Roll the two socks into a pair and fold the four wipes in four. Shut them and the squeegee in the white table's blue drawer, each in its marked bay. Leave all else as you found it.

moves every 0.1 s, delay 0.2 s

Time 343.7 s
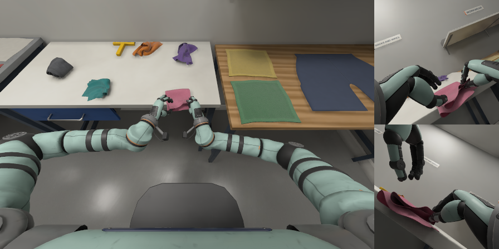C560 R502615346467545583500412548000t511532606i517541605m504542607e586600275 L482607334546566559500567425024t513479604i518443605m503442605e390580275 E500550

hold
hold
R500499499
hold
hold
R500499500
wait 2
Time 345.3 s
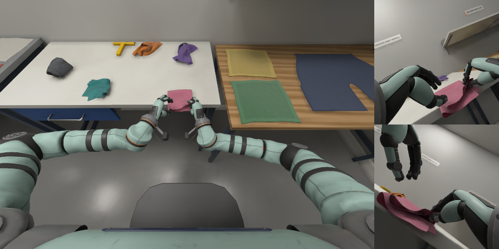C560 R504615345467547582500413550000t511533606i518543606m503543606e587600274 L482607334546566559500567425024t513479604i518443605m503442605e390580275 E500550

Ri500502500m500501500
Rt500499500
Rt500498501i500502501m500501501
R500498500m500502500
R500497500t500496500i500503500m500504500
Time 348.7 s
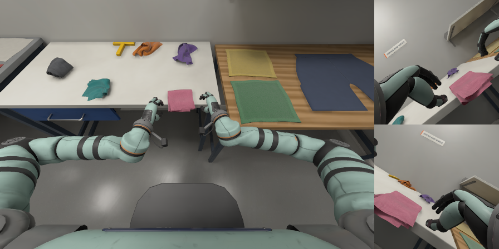C560 R517609338466572561501436576025t512521604i518558605m503558605e603589273 L473603326521573565499567425024t513479604i518443605m503442605e389582273 E500550

hold
hold
B499502500
B497509500
B495518500
B492527499
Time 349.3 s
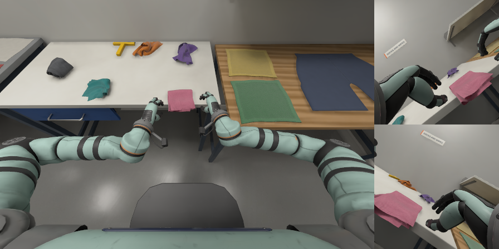C560 R517608338466572561501436577025t512521604i518558605m503558605e603588273 L473603326521573565499567425024t513479604i518443605m503442605e389582273 E500550

B489536499
B487544500
B485551500
B483556499
B482560499
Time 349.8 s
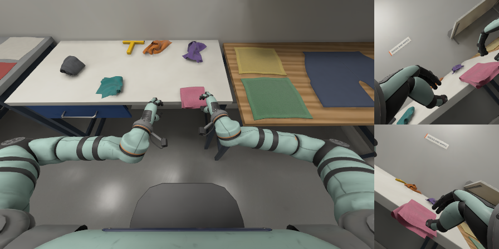C560 R516608338466572561501436576025t512521604i518558605m503558605e605589273 L473603326521573565499567425024t513479604i518443605m503442605e391582273 E500550

B481563499
B481565499
B481564499
B481563499
B482560500
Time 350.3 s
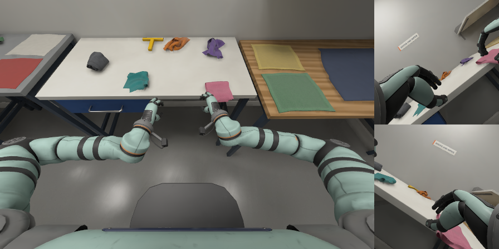C560 R517608338466572561501436576025t512521604i518558605m503558605e607589274 L473603326521573565499567425024t513479604i518443605m503442605e393582274 E500550

L501498499 B484555500
B485549499
B487543499
B490535500
B492526500
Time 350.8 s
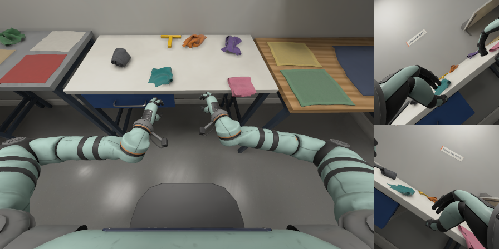C560 R517608338466572561500436577025t512521604i518558605m503558605e607589274 L473603326522573565500567425024t513479604i518443605m503442605e392582274 E500550

B495517500
B498508500
R503499500500500500500
hold
hold
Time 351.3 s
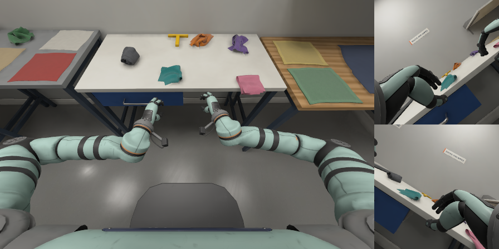C560 R518608339466572561500436577025t512521604i518558605m503558605e605588273 L474603326522573565500567425024t513479604i518443605m503442605e390582273 E500550

hold
hold
hold
hold
hold
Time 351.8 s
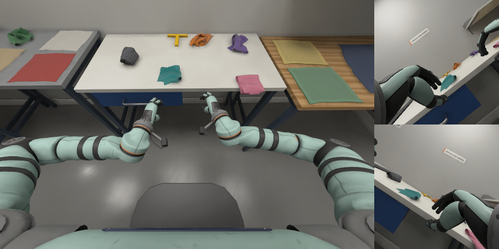C560 R517608338466572561500436577025t512521604i518558605m503558605e604588273 L473603326522573565500567425024t513479604i518443605m503442605e389582273 E500550

E506499
E525497
E551494
E567493
E563493
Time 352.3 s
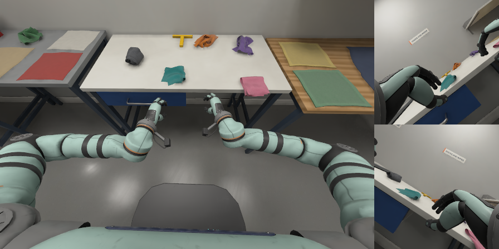C559 R523609337470572562505436576025t512521604i518558605m503558605e606589267 L478603327525573564495567426024t513479604i518443605m503442605e392582279 E503550

E541496
hold
hold
hold
hold
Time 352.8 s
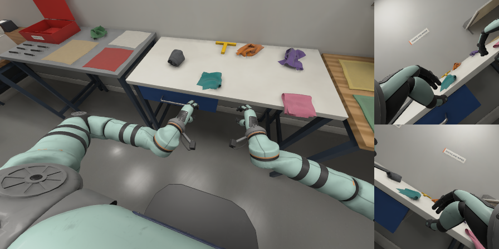C557 R549609327486572568523436573025t512521604i518558605m503558605e612589239 L503604329540573556477567429024t513479604i518443605m503442605e407583303 E518548

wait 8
Lt501499501i500498501
Lt516495500i500487501m500493502
Lt535477492i502467497m500472503
Lt541461478i503453486m500452497
Lt527450466i504454478m501445485
Lt501452463i502474484m501460481
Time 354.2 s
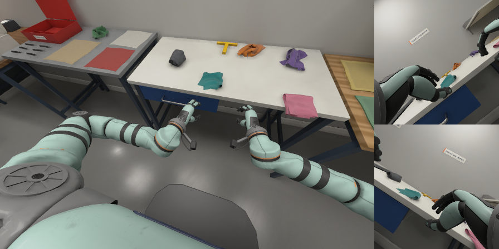C557 R549609327486572568524436573025t512521604i518558605m503558605e612589238 L504604329540573555477567429033t538468602i519420605m503425609e407583304 E518548

Lt488468476i501489491m501479485
Lt493487488i500496496m500489490
Lt496496498i500506504m500499498
Lt501502502i498526509m500519510
Lt503503503i498542505m500542512
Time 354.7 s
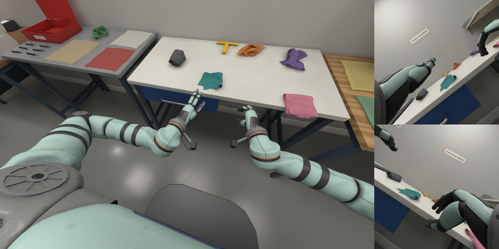C557 R549609327486572568524436573025t512521604i518558605m503558605e612589238 L504604329540573555477567429024t550415562i522384586m504373588e407583304 E518548

Lt502504504i498536499m500546504
Lt504503502i499522493m500534495
hold
Lt502502501m500506496
Lt500501501
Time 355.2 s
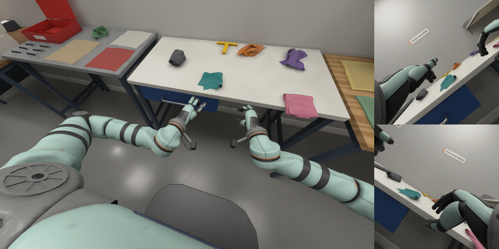C557 R549609327486572568524436573025t512521604i518558605m503558605e612589238 L504604329540573555477567429000t553418566i519430589m504426596e407583304 E518548

L498501500m500501499
L492508505502499500500
L485516510504498501500
L479523516505497501500
L476527521505496501500e488496494
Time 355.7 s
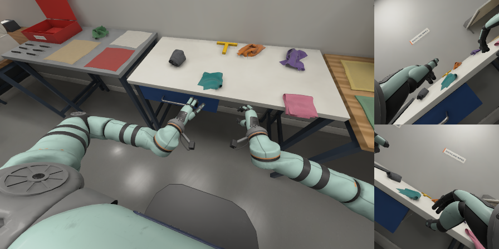C557 R549609327486572568524436573025t512521604i518558605m503558605e612589238 L501606331539572557477568430000t554419567i519432588m504429593e406583303 E518548

L476528524506496502500e492497496
L477527526506496502500e495500496
L479526527506496502500e499503497
L480525528506496502500e502505498
L481523529506496501500e505507499
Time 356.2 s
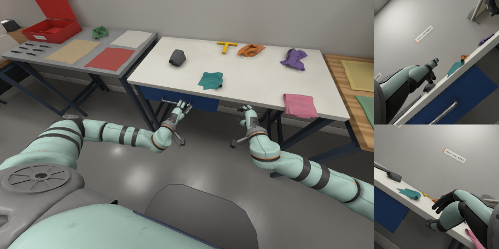C557 R549609327486572568524436573025t512521604i518558605m503558605e612589238 L489622344533566567480575436000t554419567i519432588m504429593e400582299 E518548

L482522530506496501500e508508501
L484521530506496502500
L485519531505496502500
L486518534503498501500
L488515533
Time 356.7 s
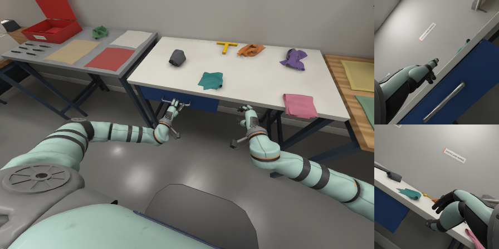C557 R549609327486572568524436573025t512521604i518558605m503558605e612589238 L479635362526559577482581444000t554419567i519432588m504429593e403585299 E518548

L492510526
L496505518e512500507
L498501508e508499505
Le503500502
L500498499
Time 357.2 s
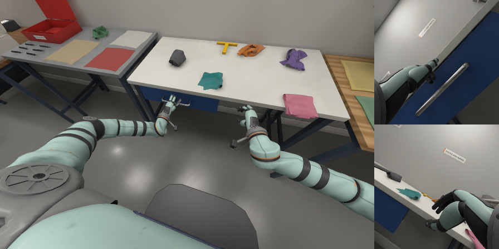C557 R549609327486572568524436573025t512521604i518558605m503558605e612589238 L474642377526557578482582446000t554419567i519432588m504429593e410588301 E518548

hold
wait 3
L501498499
hold
hold
L501500502
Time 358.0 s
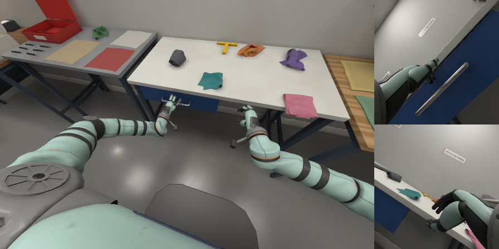C557 R549609327486572568524436573025t512521604i518558605m503558605e612589238 L474642377525558578482582445000t554419567i519432588m504429593e410588302 E518548

L502503505
L503505507
L503507508
L502509505
L500509502
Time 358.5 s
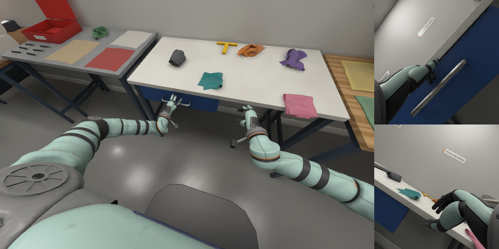C557 R549609327486572568524436573025t512521604i518558605m503558605e612589238 L475644380525557578482582445000t554419567i519432588m504429593e413589302 E518548

L500510500
L500512499
L500510499
L500506499
hold
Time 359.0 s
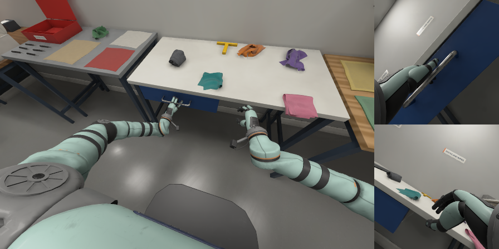C557 R549609327486572568524436573025t512521604i518558605m503558605e612589238 L476651381525557578482582445000t554419567i519432588m504429593e419593302 E518548

hold
hold
L499499498
L498500495
L497499492t501502501
L497498489
